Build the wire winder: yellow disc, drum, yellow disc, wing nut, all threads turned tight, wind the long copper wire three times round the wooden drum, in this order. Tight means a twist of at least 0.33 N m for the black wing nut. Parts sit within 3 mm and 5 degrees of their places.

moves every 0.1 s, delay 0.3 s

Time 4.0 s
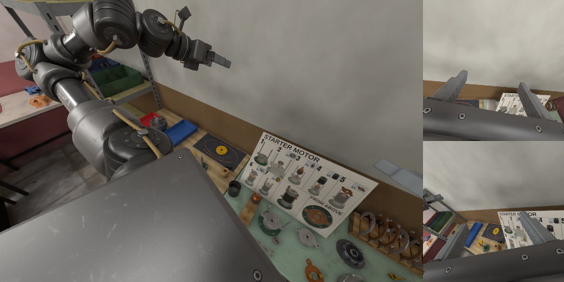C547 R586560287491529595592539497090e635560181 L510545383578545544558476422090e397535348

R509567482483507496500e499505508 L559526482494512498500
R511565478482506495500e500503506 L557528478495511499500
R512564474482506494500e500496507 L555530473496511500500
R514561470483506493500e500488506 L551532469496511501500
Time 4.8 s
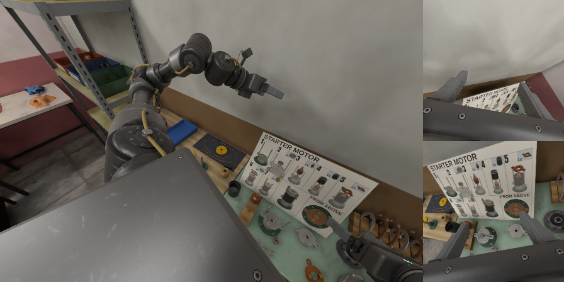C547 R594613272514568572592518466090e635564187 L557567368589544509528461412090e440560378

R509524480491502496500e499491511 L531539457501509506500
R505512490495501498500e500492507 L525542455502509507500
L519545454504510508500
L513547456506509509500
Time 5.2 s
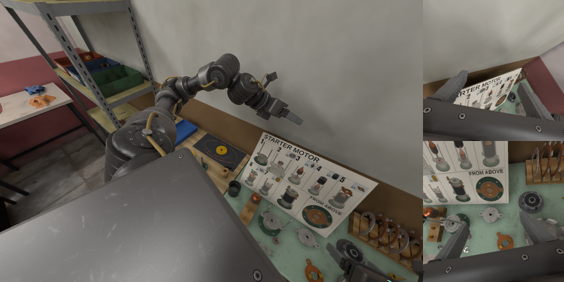C547 R599632260525579557591502458090e635561191 L573582352586550497519462409090e462571381

R499499500500500500500 L506551458508509510500e538514489
L498555462511509511500e532505492
L489557469513508512500e528496495
L479556482515506513500e522493498
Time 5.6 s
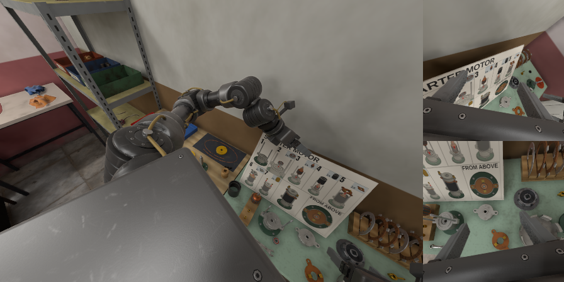C547 R600634259526580554590500457090e635559192 L581601334579560489510470405090e481580378

L473552494515504512500e516489499
R500500500 L476540501512503510500e510489500
L481527504509502507500e506494500
L490513503e503498499
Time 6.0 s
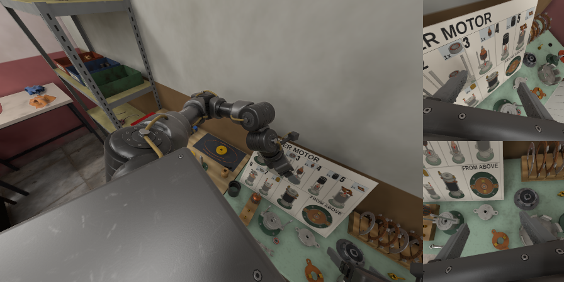C547 R600633259526580554590500457090e635558193 L575624323567574495504489401090e492581376

hold
hold
hold
L500500500
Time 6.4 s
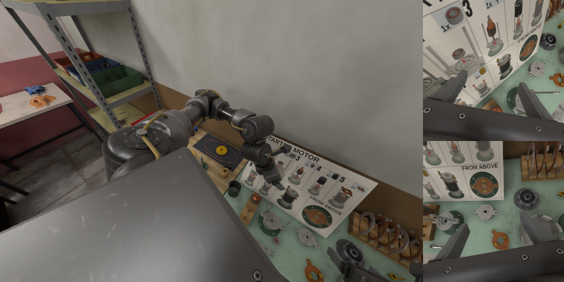C547 R600633259526580554590500457090e635558193 L569633324561580501502500400090e495578376

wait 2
B497500500
B489500500
B476500500
B463500500
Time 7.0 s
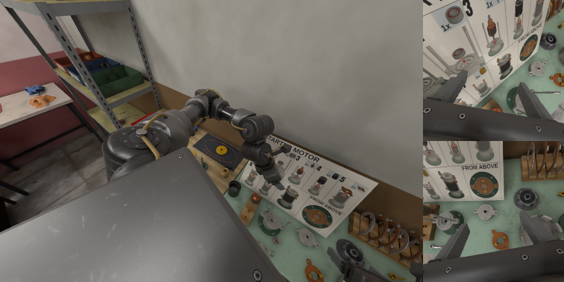C547 R600633259526580554590500457090e635558193 L569633324560580501502500400090e495578376

B452500500
B443500500
B436500500
B433500500
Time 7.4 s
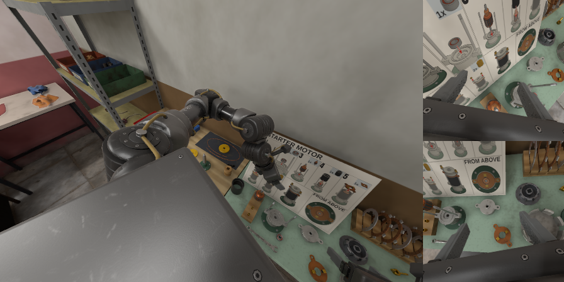C547 R599634258525580554590500457090e633558192 L569634324560580501502499400090e493578375

B432500500
B433500500
B437500500
B445500500
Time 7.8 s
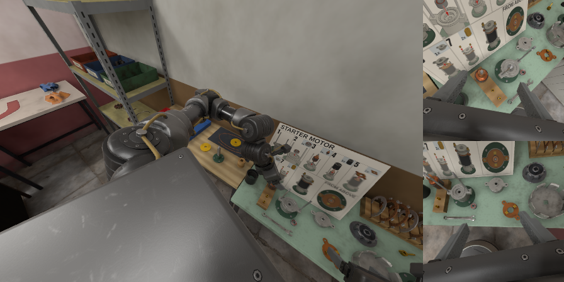C547 R600633259526580554590500457090e635558193 L569633324560580501502500400090e495578376

B454500500
B465500500
B478500500
B490500501
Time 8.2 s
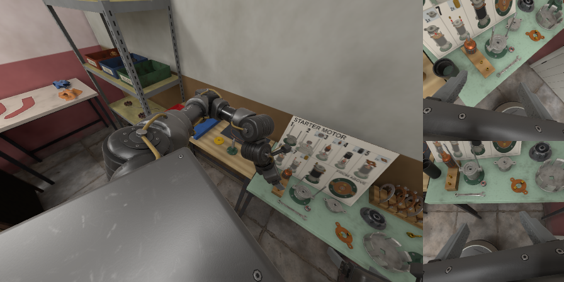C547 R600633259526580555590500457090e636558193 L570633325561579501502500400090e496578377

B498500505
B501500512
B501500522
B500500532
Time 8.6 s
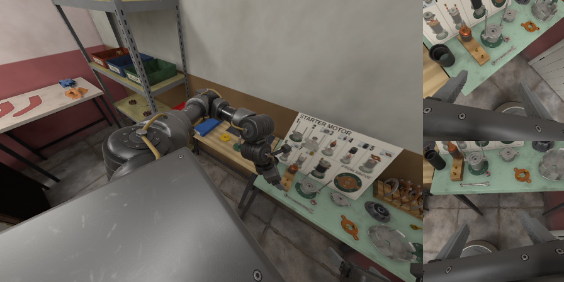C547 R600633259526580555590500457090e636558193 L570633325561579501502500400090e496578376

R497499500 L497499501 B500500542
R498499501 B499500550
B500500557
B500500563
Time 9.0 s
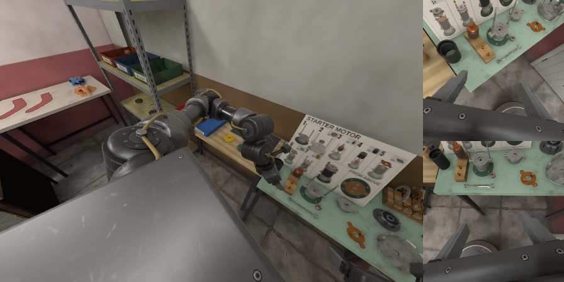C547 R600633259526580554590500457090e634558193 L569633324560580501502500400090e494578376

B500500569
L499500500500499500500 B500500575
B500500581
R499500501 B500500584
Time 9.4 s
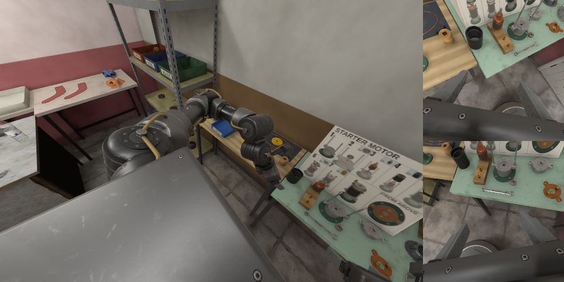C547 R600633259526580554590500457090e635558193 L569633325560580501502500400090e494578376

R499500501 B500500586
B500500588
B500500587
L499499500 B500500586
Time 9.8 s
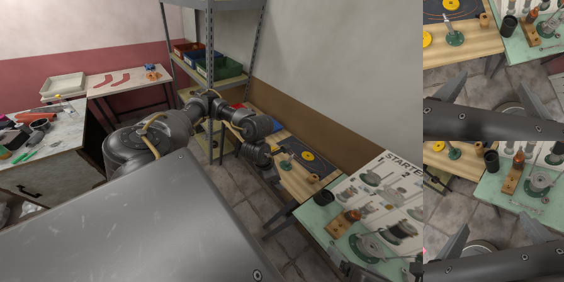C547 R600633259526580554590500457090e635558193 L569633325560580502503500400090e495578376

B500500584
B500500582
B500500577
B500500573
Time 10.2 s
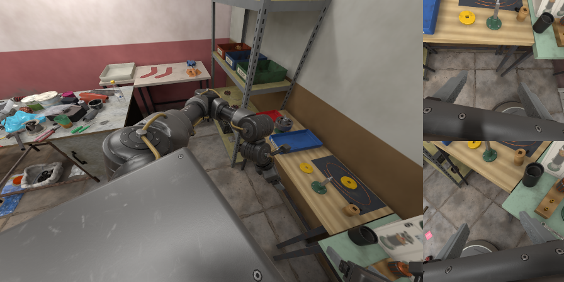C547 R600633259526580554590500457090e635558193 L569633325560580502503500400090e495578376

L500500499 B500500567
B500500560
B500500552
L501500499 B500500544
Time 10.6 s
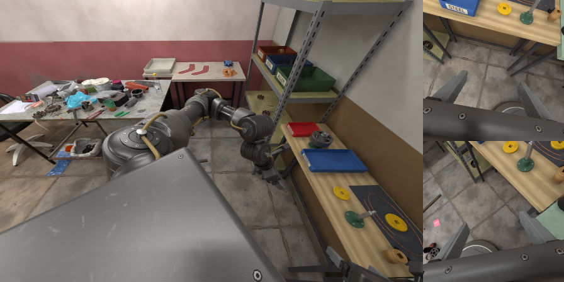C547 R600633259526580554590500457090e635558193 L569633325560580502503500400090e494578376

R501500499 B500500536
B500500527
R500500498 B500500517
R500500498 L501500499500501500500 B500500508
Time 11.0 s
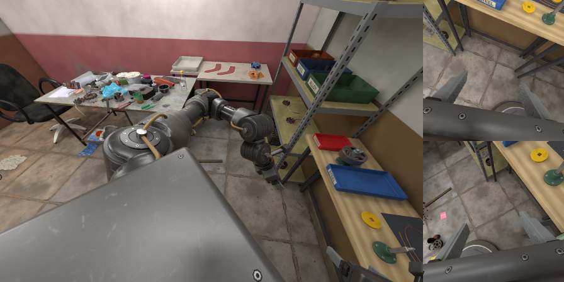C547 R600633259526580554590500457090e635558193 L569633325560580502503500400090e495578376

B505500502
B514500499
L501500500 B527500499
B538500499
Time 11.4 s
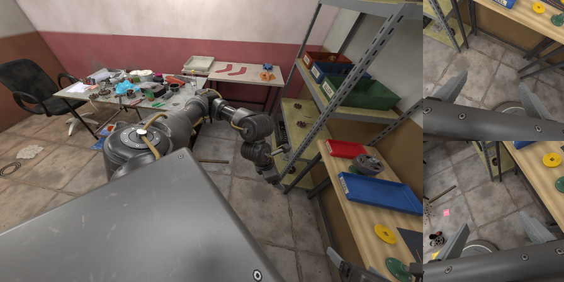C547 R600633259526580554590500457090e635558193 L569633325561580501503500400090e495578376

L504502502500500501500 B548500499
L503502502 B556500499
B562500499
B567500498
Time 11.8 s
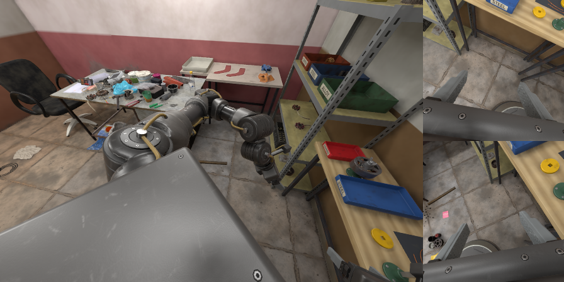C547 R600633259526580555590500457090e636558194 L570633325561579501502500400090e496578377

B570500498
B571500499
B570500499
B566500499
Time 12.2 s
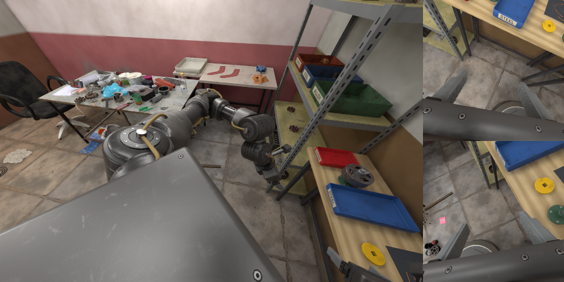C547 R600633259526580554590500457090e635558193 L569633325560580501502500400090e496578376

B561500499
B553500499
B545500499
B534500499
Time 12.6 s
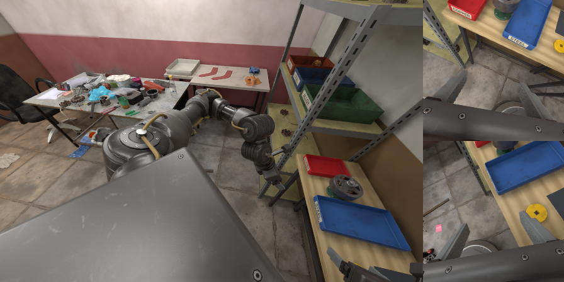C547 R600634258526580554590500457090e634558192 L569634324560580501502500400090e495578375

B524500500
B512500500
B504500496
B499500486
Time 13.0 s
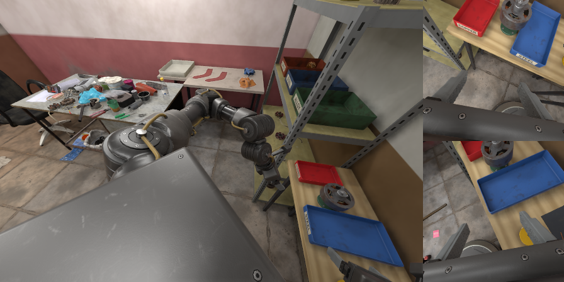C547 R600634258526580554590500457090e634558192 L569634324560580501502500400090e494578375

B499500472
R501500499 L501500499 B500500458
L503501499 B500500446
R502501498 B500500437
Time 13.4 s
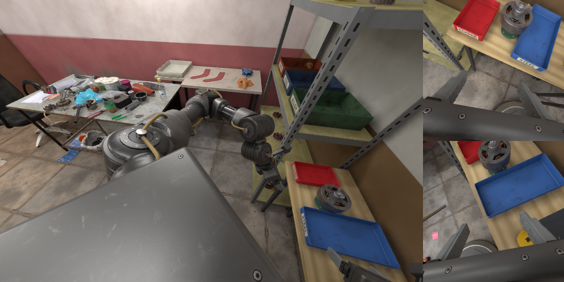C547 R600633259526580554590500457090e635558192 L569633324560580501502500400090e496578376

R500500498 L501500498 B500500429
B500500423
B500500420
B500500419
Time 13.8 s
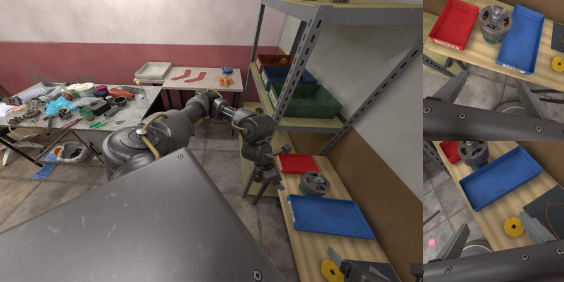C547 R600634258526580554590500457090e634558192 L569634324560580501502500400090e495578375

B500500420
B500500424
B500500432
L499499500 B500500441
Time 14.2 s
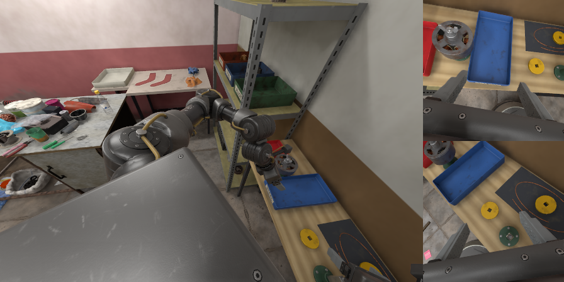C547 R600633258526580554590500457090e635558192 L570633324560580501502500400090e496578376

B500500452
B500500463
L499500502 B500500476
R500500501 B500500490
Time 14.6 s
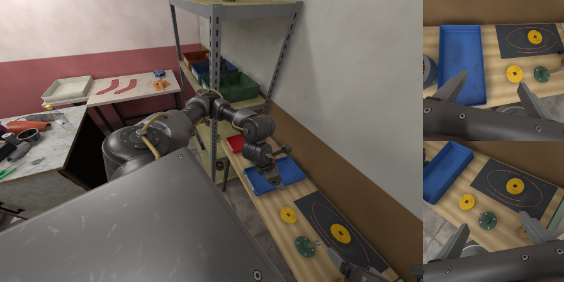C547 R600633258526580555590500457090e634559190 L569633324560580501502500400090e498578376

R499499502 L498500501
hold
hold
hold
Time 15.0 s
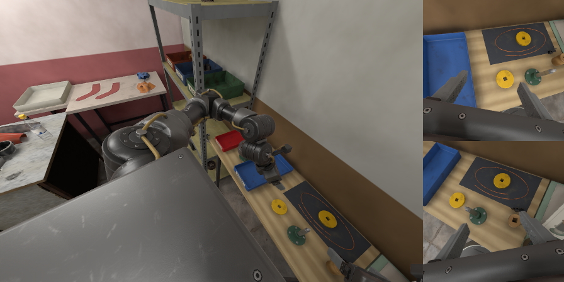C547 R600633258526580554590500457090e635559193 L569633325560580502502500400090e495578376

hold
R505504505
R511509513500501500500
R519515522500503500500
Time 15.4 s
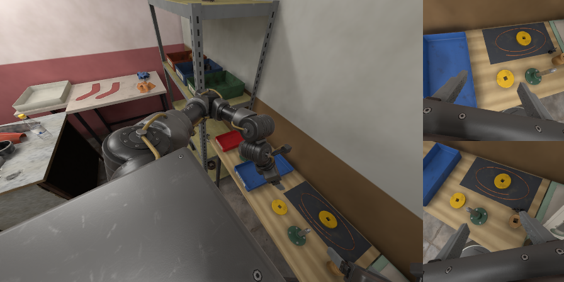C547 R600633259526580554590500457090e635558193 L569633324560580501502500400090e495578376

R525520529500504500500
R529525533500505500500
R531527534501506500500e495522506
R530528534501507500500e494521512
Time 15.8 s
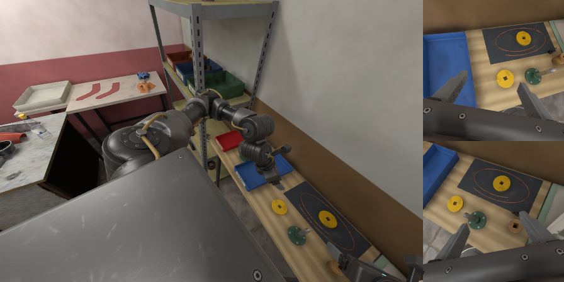C547 R604636263527580554590500455090e635563191 L569633325560580501502500400090e495578376

R530528534501507500500
R528530534500507500500
R528532533500507499500
R524534529500506499500
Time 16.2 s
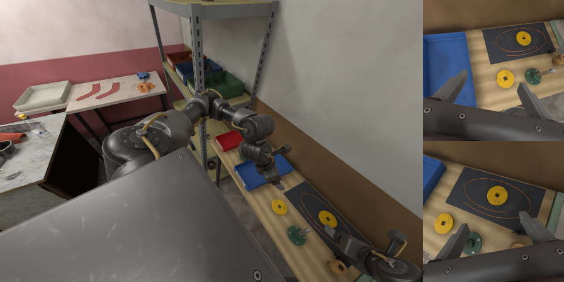C547 R616647277531580551586500448090e633573193 L569633325560580501502500400090e495578376

R521534525501505500500
R515527518501503500500
R509520511
R503511505
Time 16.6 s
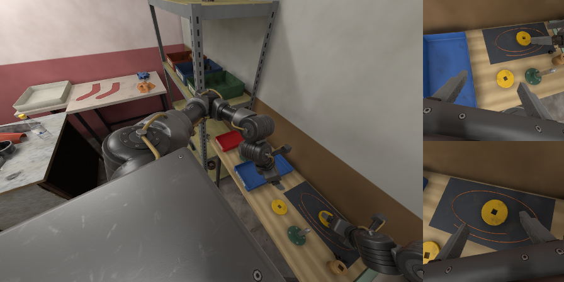C547 R627660290536580548580500440090e629582202 L569633324560580501502500400090e495578376

hold
hold
hold
hold
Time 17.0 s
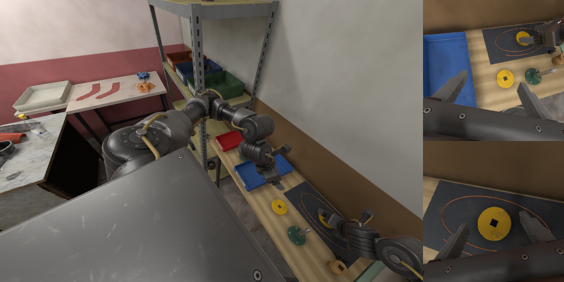C547 R632669295537580547579500438090e626587206 L569633324560580501502500400090e495578376

R501508501500501500500
R502516503
R502520504
R502517504
R502511502
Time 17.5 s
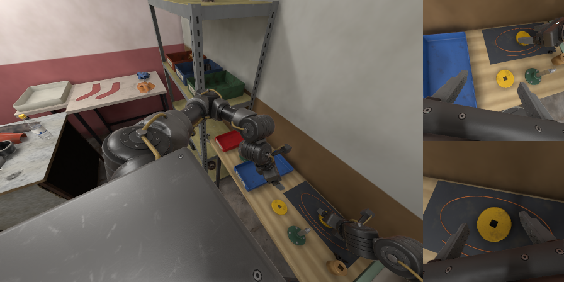C547 R632671296537580547578500438090e625587207 L569633325560580501502500400090e495578376

hold
R500501500500500500460
R500501500500500500460
R500501500500500500460
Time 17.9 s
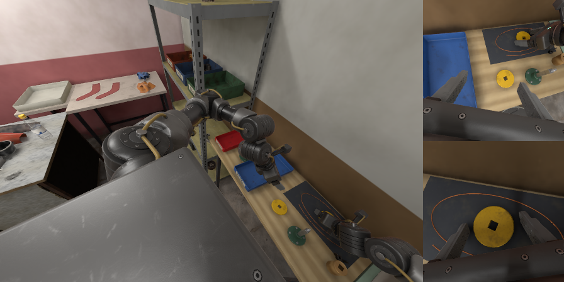C547 R633677297537580547578500438090e623591209 L569633324560580501502500400090e495578376

R500501500500500500460
R500501500500500500490
R500501500500500500490
R500501500500500500490
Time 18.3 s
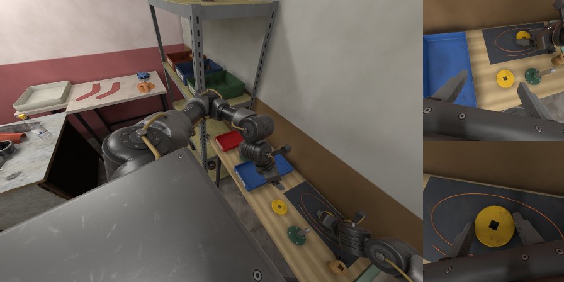C547 R633677297538580547578500438069e623591209 L569633324560580501502500400090e495578376

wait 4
R499492500
R497481499500499500500
R492465497500498500500e511478495
R485456494500497500500
R475453491500496500500
R467456488500496500500
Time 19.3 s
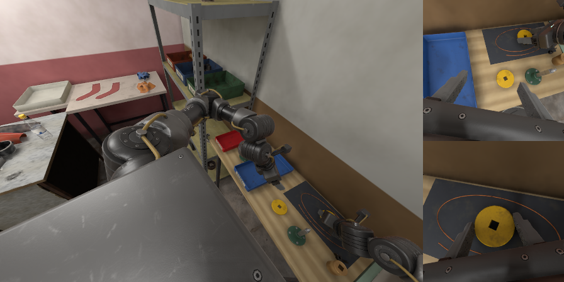C547 R632672297537580548579500438068e624589208 L569633324560580501502500400090e495578376

R461461486500495500500
R458465485499495500500
R454470483499495500500
R452476483500495500500e497482523
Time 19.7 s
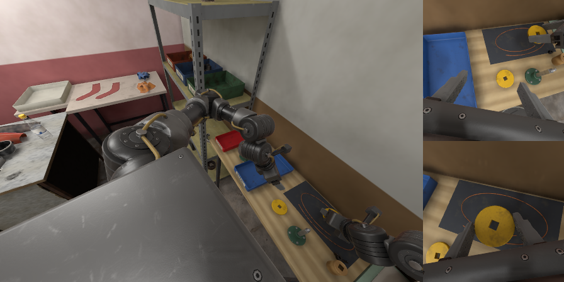C547 R621654293535579550582500443068e628580205 L569633324560580501502500400090e495578376

R451485484500495500500e495478532
R454495484499496500500e489472543
R467507488499497500500e489479535
R481514493e492495520
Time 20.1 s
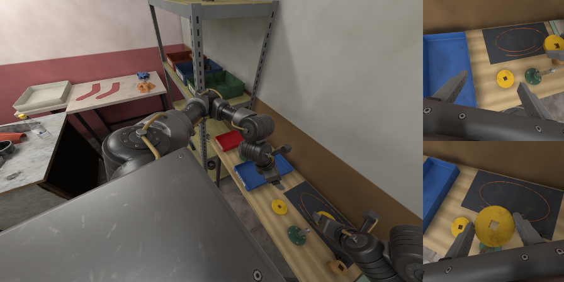C547 R603643286531579553586501449068e629573209 L569633325560580501502500400090e495578376

R493512497
R498505498
hold
hold
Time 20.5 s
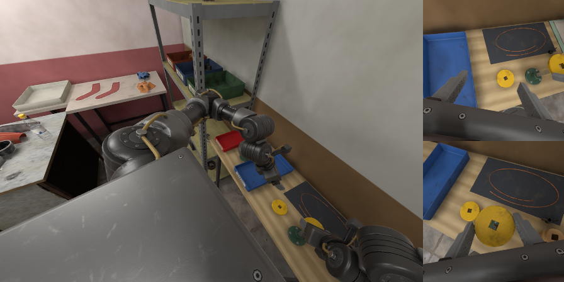C547 R591645281529580553588500452068e626566221 L569633324560580501502500400090e496578375

hold
hold
R500506500
R501513499
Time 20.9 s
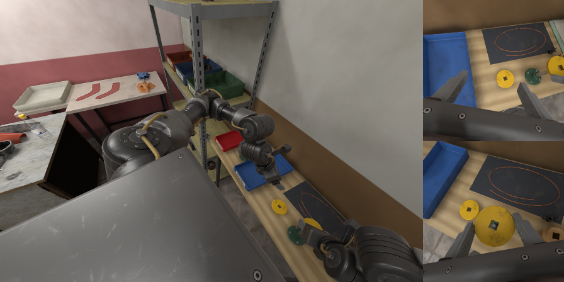C547 R591646282529580553588500452068e625567222 L569633325560580501502500400090e495578376

R501516499
R500514499
R499513500
R499514500
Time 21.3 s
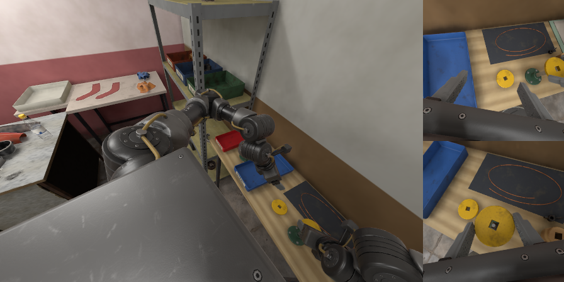C547 R591649281529580553588500452068e625570221 L569633324560580501502500400090e495578376

R501520499
R500525499
R500528499
R501526499e498516489
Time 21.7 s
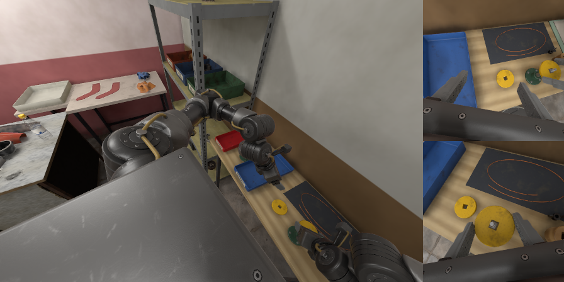C547 R591655281529580553588500452068e625576217 L569633324560580501502500400090e495578376

R501520499
R501513499
R501507499
hold
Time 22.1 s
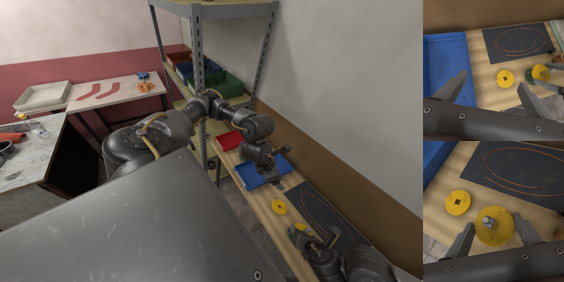C547 R591666282529580553588500452068e624585212 L569633325560580501502500400090e495578376

hold
R501501499500501500520
hold
hold
R500500500
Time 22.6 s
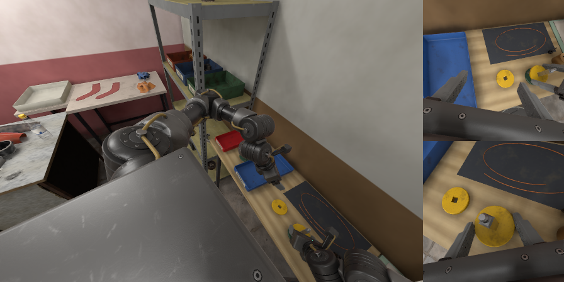C547 R591668282529580553588500452068e624586211 L569633324560580501502500400090e495578376

hold
hold
R499498499500500500464
R497492494499500500500
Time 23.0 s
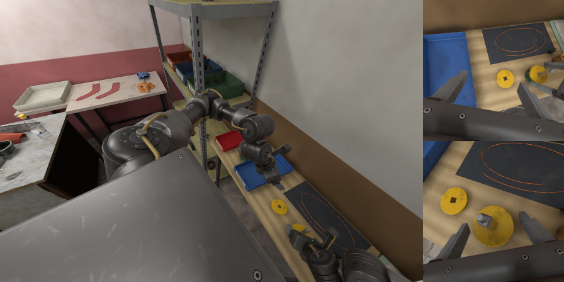C547 R591668282529580553587500451088e624587211 L569633325560580501502500400090e495578376

R496485487499502501500
R498481475497506502500e499492510
R502479463496511503500e498480522
R515481457494517503500e501462529
